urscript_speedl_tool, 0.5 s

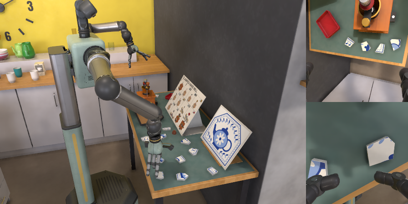R 0 859 1023, 6 100 -2, -28 0 -96, 46, tips 0 -33 129, 23 103 129, 0 31 131, -23 100 132. L -139 579 1941, 34 94 -8, -92 32 -22, 126, tips 0 76 145, 23 -103 129, 0 -74 147, -23 -103 129. Base. Camera 903, -1 44 90, 100 3 0

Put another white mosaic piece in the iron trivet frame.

speedl(in_tool([0.025, 0.082, 0.027, -0.03, 0.11, -0.04]), a=5) # right
rq_move(161) # right
set_thumb([0.000, 0.000, 0.000]) # right
set_index([0.000, 0.000, 0.000]) # right
set_middle([0.000, 0.000, 0.000]) # right
set_ring([0.000, 0.000, 0.000]) # right
speedl(in_tool([0.001, 0.000, 0.000, 0.00, 0.00, 0.00]), a=5) # left
rq_move(0) # left
set_thumb([0.000, 0.000, 0.000]) # left
set_index([0.000, 0.000, 0.000]) # left
set_middle([0.000, 0.000, 0.000]) # left
set_ring([0.000, 0.000, 0.000]) # left
set_base([0.000, 0.000, 0.000])
